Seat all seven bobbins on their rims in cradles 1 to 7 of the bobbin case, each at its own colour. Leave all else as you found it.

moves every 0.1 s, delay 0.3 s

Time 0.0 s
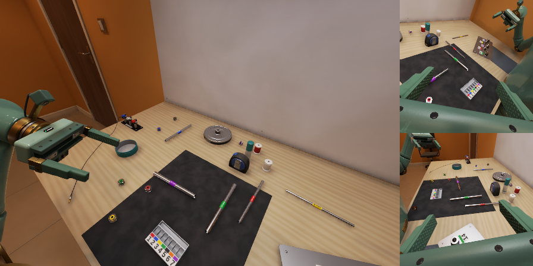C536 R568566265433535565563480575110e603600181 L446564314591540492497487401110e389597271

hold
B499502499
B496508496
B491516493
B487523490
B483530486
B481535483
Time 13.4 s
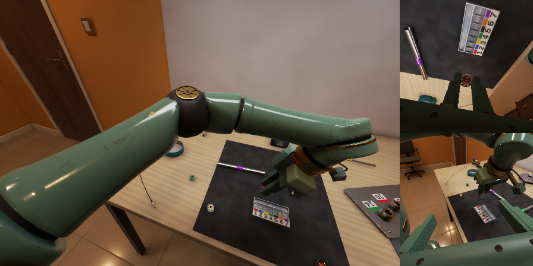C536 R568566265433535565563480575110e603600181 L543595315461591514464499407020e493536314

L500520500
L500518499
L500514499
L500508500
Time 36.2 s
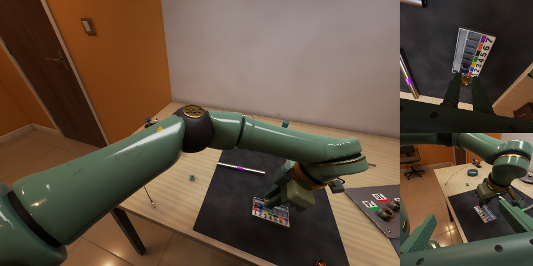C536 R568566265433535565563480575110e603600181 L549607312465593512466499406020e497544311

L500504500
hold
hold
hold
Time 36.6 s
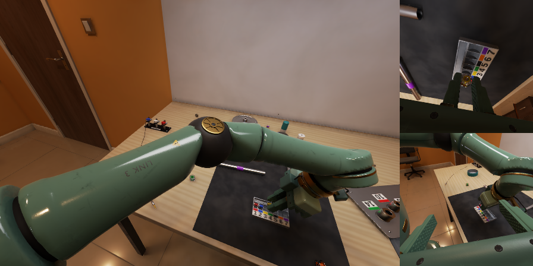C536 R568566265433535565563480575110e603600181 L551611312459590514466500406020e503546306

L499501500
L497502500
L496503500
L497503501
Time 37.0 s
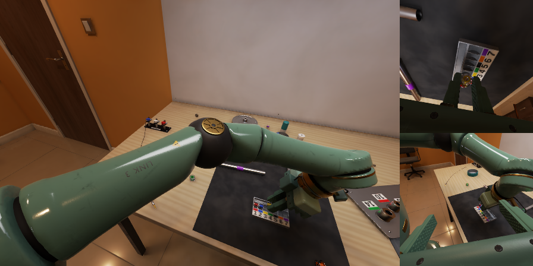C536 R568566265433535565563480575110e603600181 L551611312460590514466499406020e503547306

L497503500
L498503500
L498502500
L498502500
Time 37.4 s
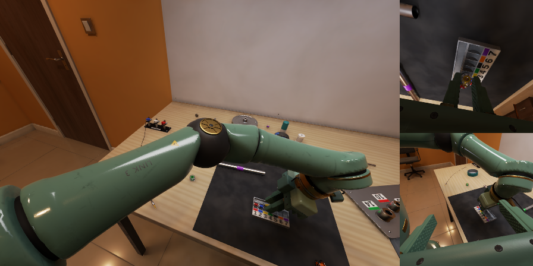C536 R568566265433535565563480575110e603600181 L550613313459590514466499406020e502547307

L498502500
hold
L499502500
L500503500
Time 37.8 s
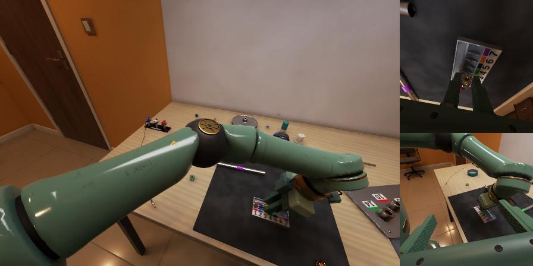C536 R568566265433535565563480575110e603600181 L549614313460590514466499406020e501548307

hold
hold
L500500499
hold
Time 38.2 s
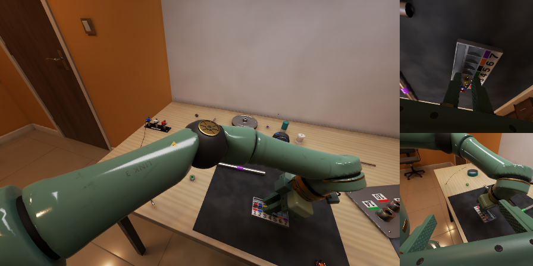C536 R568566265433535565563480575110e603600181 L549615313459590514466499406020e501549307

hold
L500500499500500500510
hold
hold
hold
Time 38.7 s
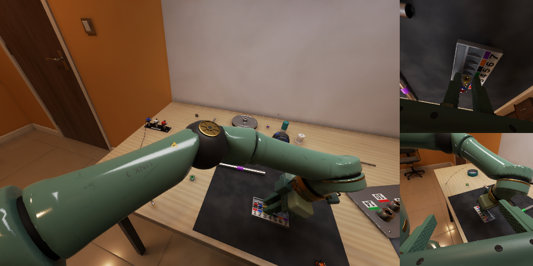C536 R568566265433535565563480575110e603600181 L549615313459590514466500406020e501549307

L500496500
L500489500
L497483501500500499514
L493479503499500496500e484490516
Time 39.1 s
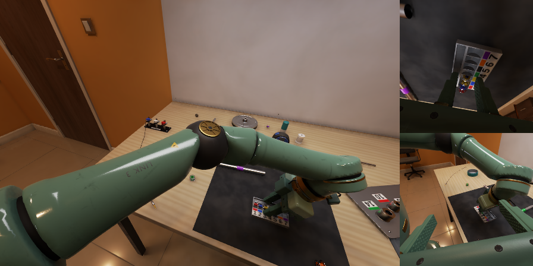C536 R568566265433535565563480575110e603600181 L549615313459590514466500406030e501549307

L486482506497498492500
L478491510496497487500
L473498512495497484500
L472500512495497483500
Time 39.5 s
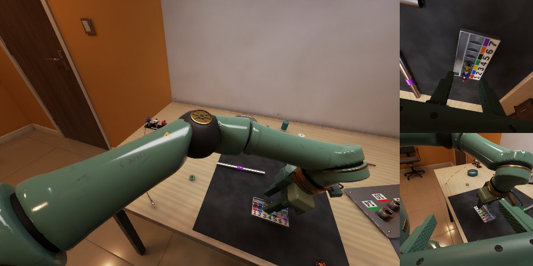C536 R568566265433534565563480575110e603600181 L547608314463592513466500406044e498545310

L472500512495496483503
L472500511494496484500
L472500512494497484500
L473500512495497483500
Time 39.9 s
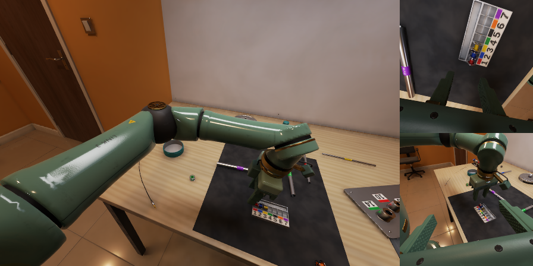C536 R568566265433534565563480575110e603600181 L536607319486599506471502404044e476548325

L473500512495497483500e439525500
L473500512496497483500
L473499513496496483500
L473498513496496483500
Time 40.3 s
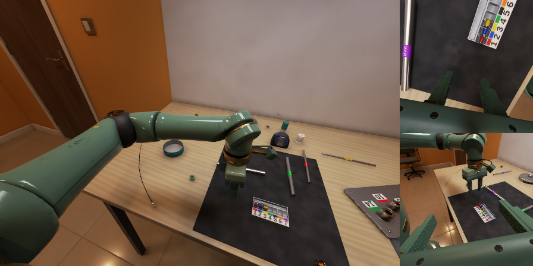C536 R568566265433534565563480575110e603600181 L525607324511599498476501403047e450556331

L473499513496497483500
L473499513496497482500
L473498512496497482500
L473498512497497482500
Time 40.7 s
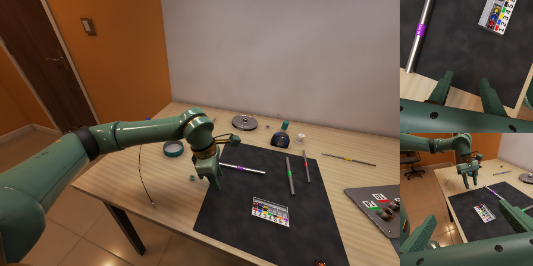C536 R568566265433534565563480575110e603600181 L513606330536593494481501402047e425565327

L473498513497497482500
L472498514497497482500
L473500513497497483500
L475504512497497484500
